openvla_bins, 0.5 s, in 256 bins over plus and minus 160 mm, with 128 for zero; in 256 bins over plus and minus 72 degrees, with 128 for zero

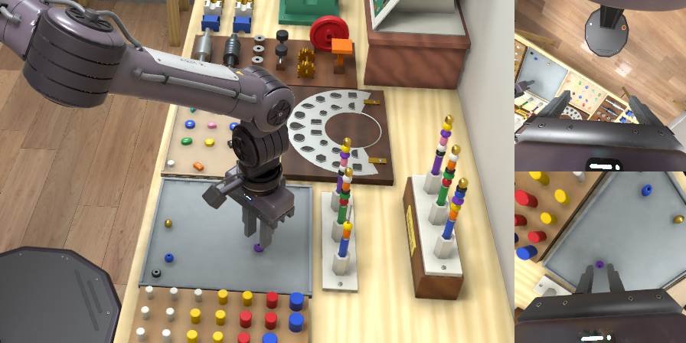R 1 104 1167, -2 72 69, -70 -50 51, 25. L -288 -400 1146, -2 72 69, -42 -63 65, 110. Base. Camera 922, 2 -72 -69

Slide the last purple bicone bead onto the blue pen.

129 136 135 128 128 128 59 128 128 128 128 128 128 255 128 128 128
